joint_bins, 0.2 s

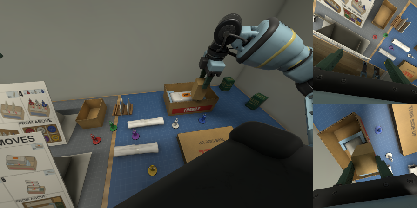R joints 120 73 -77 110 -88 103 -24, 458 -412 226, 11 -4 -99, -87 49 -11, 52. L joints 149 32 -90 73 -66 115 -134, 517 223 427, 0 0 -100, 0 -100 0, 110. Torso joints 417. Base. Head -26 46. Camera 181 -35 504, 63 -30 -72, -44 -90 0

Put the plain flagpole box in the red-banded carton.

125 133 130 101 120 125 82 109 128 128 128 128 128 128 128 255 128 128 128 128 128 128
